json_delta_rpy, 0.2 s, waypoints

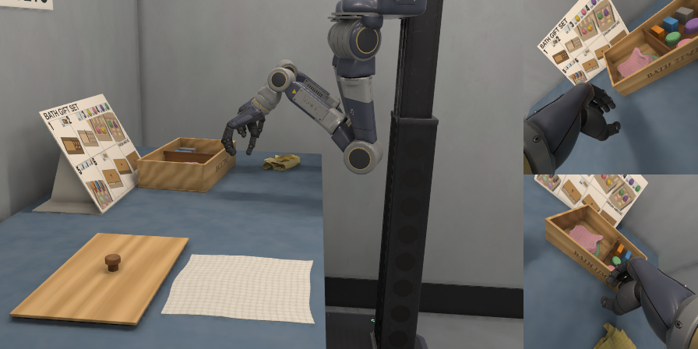R 382 -123 143, 0 4 -100, 100 1 0, 28, tips 15 25 124, 21 68 125, 4 68 125, -13 69 121, -28 71 109. L 381 117 138, 0 -4 -100, -100 0 0, 28, tips 15 -26 124, 21 -68 125, 4 -69 125, -12 -69 122, -27 -70 109. Base. Camera 183 1650 475, 9 -96 -26, -100 -9 2

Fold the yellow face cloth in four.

{"right": {"position": {"x": 0.0, "y": -0.1, "z": -0.4}, "thumb": {"thumb_x": -0.1, "thumb_y": 0.5, "thumb_z": 0.1}, "index": {"index_x": 0.0, "index_y": 0.3, "index_z": 0.0}, "middle": {"middle_x": 0.0, "middle_y": -0.2, "middle_z": 0.0}, "ring": {"ring_x": 0.0, "ring_y": -0.1, "ring_z": 0.0}, "little": {"little_x": 0.1, "little_y": -0.1, "little_z": 0.0}}, "left": {"position": {"x": 0.5, "y": 0.9, "z": -0.3}, "rotation": {"roll": -0.5, "pitch": -0.2, "yaw": -0.6}, "thumb": {"thumb_x": 0.1, "thumb_y": 0.3, "thumb_z": 0.0}, "index": {"index_x": 0.0, "index_y": -0.1, "index_z": 0.0}, "middle": {"middle_x": 0.0, "middle_y": -0.1, "middle_z": 0.0}, "ring": {"ring_x": 0.0, "ring_y": 0.3, "ring_z": 0.0}, "little": {"little_x": -0.1, "little_y": -0.2, "little_z": 0.0}}, "base": {"forward": -22.4, "left": -56.0, "turn_left": 0.0}}
